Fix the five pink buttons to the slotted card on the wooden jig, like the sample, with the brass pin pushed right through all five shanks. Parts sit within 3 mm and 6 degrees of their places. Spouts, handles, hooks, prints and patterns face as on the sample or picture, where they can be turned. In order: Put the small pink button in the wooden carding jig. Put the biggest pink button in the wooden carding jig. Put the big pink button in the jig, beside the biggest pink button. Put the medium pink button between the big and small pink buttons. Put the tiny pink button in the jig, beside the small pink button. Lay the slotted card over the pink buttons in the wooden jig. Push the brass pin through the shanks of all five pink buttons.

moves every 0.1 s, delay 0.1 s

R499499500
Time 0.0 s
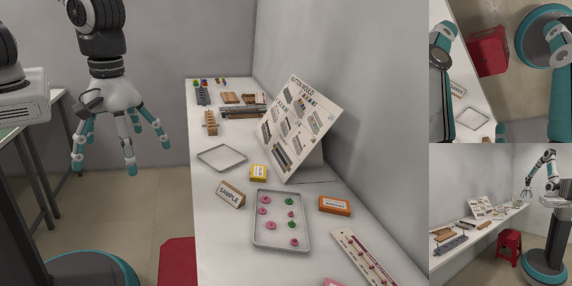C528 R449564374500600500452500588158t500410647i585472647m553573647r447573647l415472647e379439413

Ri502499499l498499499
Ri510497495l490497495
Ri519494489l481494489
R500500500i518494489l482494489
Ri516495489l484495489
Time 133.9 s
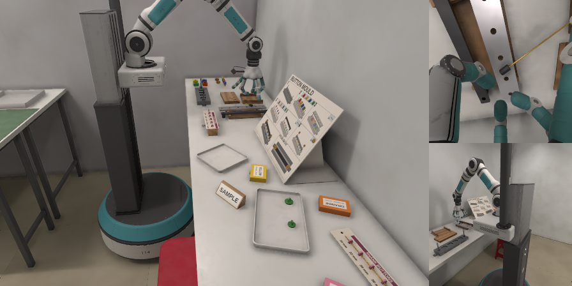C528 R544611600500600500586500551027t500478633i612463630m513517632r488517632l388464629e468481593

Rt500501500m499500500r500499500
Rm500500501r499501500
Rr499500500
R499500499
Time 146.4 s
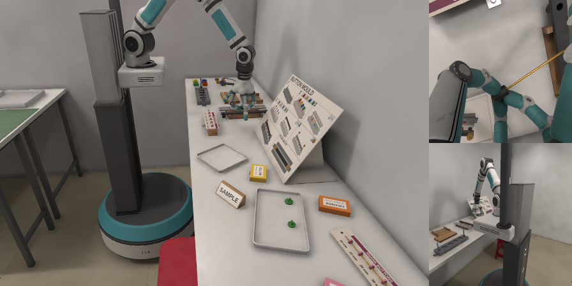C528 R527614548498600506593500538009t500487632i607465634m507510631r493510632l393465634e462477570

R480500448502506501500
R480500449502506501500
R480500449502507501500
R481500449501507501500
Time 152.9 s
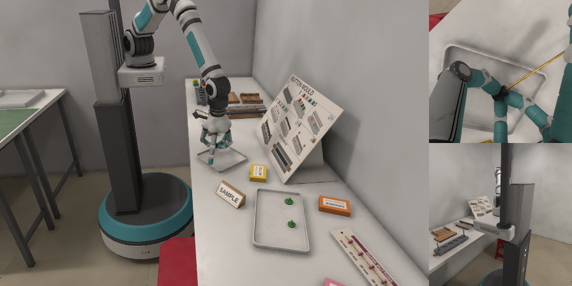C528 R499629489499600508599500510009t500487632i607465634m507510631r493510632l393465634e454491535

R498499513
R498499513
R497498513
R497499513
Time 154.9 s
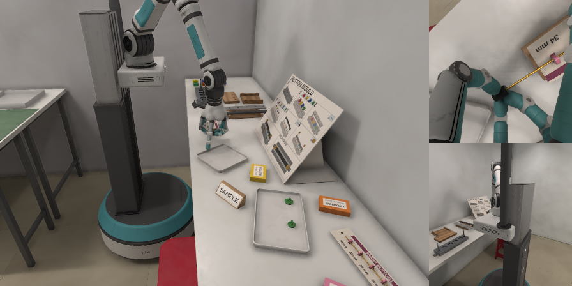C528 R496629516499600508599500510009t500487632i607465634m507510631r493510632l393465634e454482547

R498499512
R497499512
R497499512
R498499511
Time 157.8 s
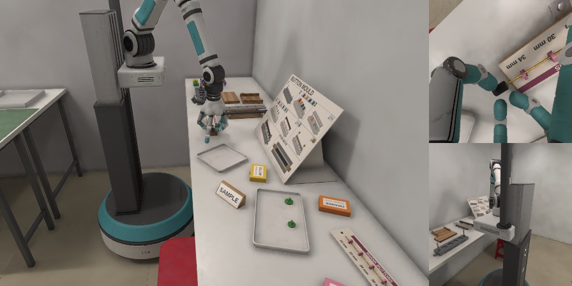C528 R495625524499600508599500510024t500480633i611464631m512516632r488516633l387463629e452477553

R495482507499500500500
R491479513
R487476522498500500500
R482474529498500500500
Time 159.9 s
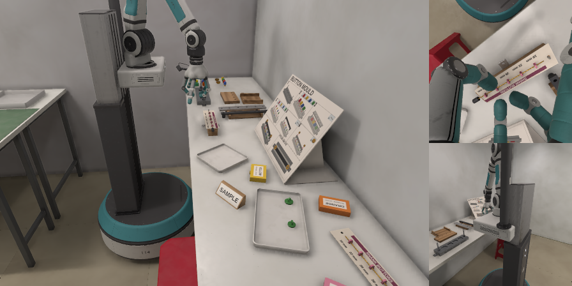C528 R476600556500600500599500510024t500480633i613463629m512516632r488516633l387463629e419457583

hold
hold
hold
hold
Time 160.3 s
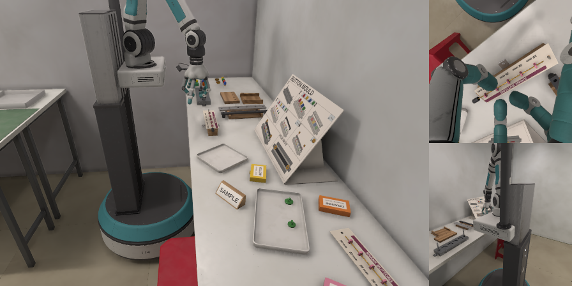C528 R476600556500600500599500510024t500480633i613463629m512516632r488516633l387463629e419457583

hold
hold
hold
hold
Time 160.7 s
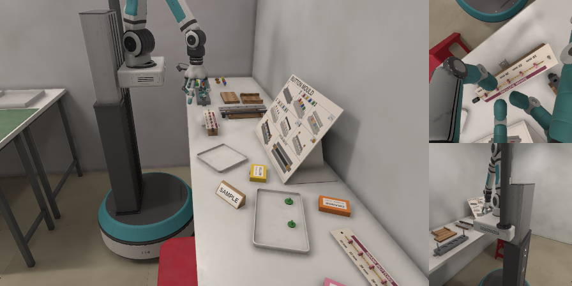C528 R476600556500600500599500510024t500480633i613463629m512516632r488516633l387463629e419457583

done
